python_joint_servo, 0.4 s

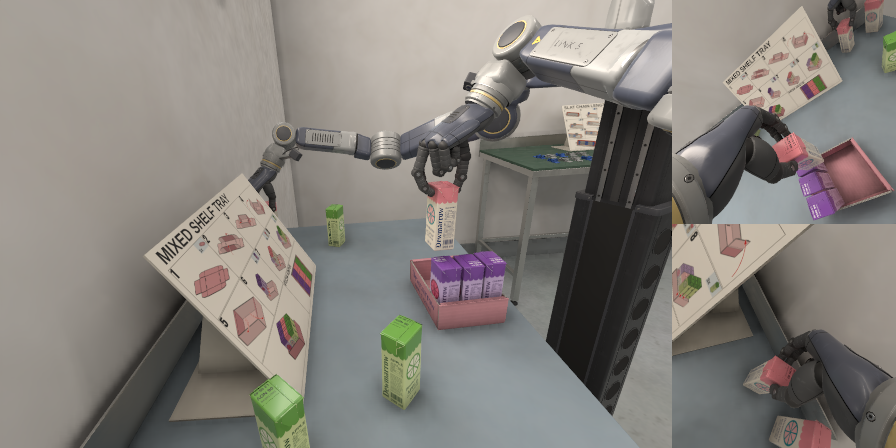R joints 51 76 -53 39 74 -70 -36, 642 -485 995, 0 0 -100, 97 26 0, 34, tips 15 20 124, 23 69 125, 6 69 125, -10 40 62, -21 39 56. L joints 10 102 -70 111 71 -100 80, 381 -49 1135, 0 0 -100, -96 30 0, 34, tips 14 -19 125, 24 -68 126, 6 -68 125, -10 -43 56, -22 -42 51. Torso joints 603. Base. Camera 754 389 1293, -34 -87 -37, -92 39 -7
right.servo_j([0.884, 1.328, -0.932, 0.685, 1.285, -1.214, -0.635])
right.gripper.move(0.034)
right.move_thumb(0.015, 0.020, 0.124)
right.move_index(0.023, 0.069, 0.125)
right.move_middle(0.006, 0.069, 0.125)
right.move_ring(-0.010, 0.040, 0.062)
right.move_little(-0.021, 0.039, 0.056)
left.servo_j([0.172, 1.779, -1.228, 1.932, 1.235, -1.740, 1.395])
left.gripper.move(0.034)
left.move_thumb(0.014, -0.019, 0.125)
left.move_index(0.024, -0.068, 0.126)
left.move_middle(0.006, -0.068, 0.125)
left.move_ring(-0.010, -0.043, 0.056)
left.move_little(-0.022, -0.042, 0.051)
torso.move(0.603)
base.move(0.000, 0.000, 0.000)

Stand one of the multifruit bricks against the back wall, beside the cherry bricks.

right.servo_j([0.904, 1.398, -0.895, 0.756, 1.318, -1.347, -0.632])
right.gripper.move(0.019)
right.move_thumb(0.015, 0.031, 0.122)
right.move_index(0.023, 0.063, 0.124)
right.move_middle(0.006, 0.063, 0.123)
right.move_ring(-0.010, 0.040, 0.059)
right.move_little(-0.021, 0.040, 0.053)
left.servo_j([0.115, 1.822, -1.263, 1.907, 1.257, -1.714, 1.430])
left.gripper.move(0.019)
left.move_thumb(0.014, -0.032, 0.123)
left.move_index(0.023, -0.063, 0.125)
left.move_middle(0.006, -0.060, 0.123)
left.move_ring(-0.010, -0.042, 0.056)
